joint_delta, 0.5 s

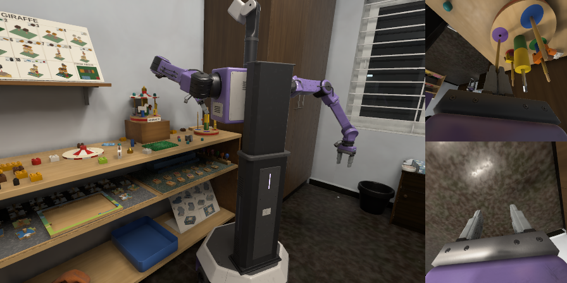R joints 146 84 -77 67 49 -41 -25, -15 -729 652, 0 0 -100, 100 7 0, 60. L joints 113 31 61 92 -22 -70 -49, 498 32 946, -17 -46 -87, 94 -34 0, 6. Torso joints 706. Base. Camera -896 618 1120, 88 -40 -24, -41 -91 3

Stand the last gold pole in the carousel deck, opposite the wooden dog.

L489501495497492509489494
